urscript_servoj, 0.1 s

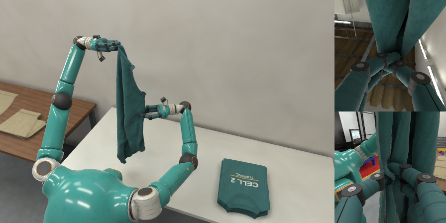R joints 80 35 -22 63 147 -96 31, 454 -39 483, -55 84 -1, 84 55 2, 0, tips 0 -6 145, 12 4 147, -12 4 147. L joints 126 44 -37 30 -24 81 49, 453 59 845, -16 -97 17, 99 -16 0, 0, tips 0 -7 141, 12 6 144, -12 -3 148. Torso joints 479. Base. Camera -549 -499 1319, 76 24 -60, 32 -95 2
servoj([1.4021, 0.6170, -0.3773, 1.1040, 2.5609, -1.6698, 0.5475]) # right
rq_move(255) # right
set_thumb([0.000, -0.006, 0.145]) # right
set_index([0.012, 0.004, 0.147]) # right
set_middle([-0.012, 0.004, 0.147]) # right
servoj([2.2014, 0.7714, -0.6417, 0.5158, -0.4181, 1.4220, 0.8595]) # left
rq_move(255) # left
set_thumb([0.000, -0.007, 0.141]) # left
set_index([0.012, 0.006, 0.144]) # left
set_middle([-0.012, -0.003, 0.148]) # left
set_torso([0.479])
set_base([0.000, 0.000, 0.0000])

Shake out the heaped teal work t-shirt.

servoj([1.3829, 0.6965, -0.3428, 1.1667, 2.5463, -1.6044, 0.5968]) # right
set_thumb([0.000, 0.023, 0.126]) # right
set_index([0.012, -0.018, 0.134]) # right
set_middle([-0.012, -0.019, 0.134]) # right
servoj([2.1712, 0.8318, -0.6610, 0.6086, -0.4487, 1.3572, 0.8860]) # left
set_thumb([0.000, -0.023, 0.130]) # left
set_index([0.012, 0.021, 0.134]) # left
set_middle([-0.012, 0.020, 0.133]) # left
set_base([0.000, 0.000, 0.0001])
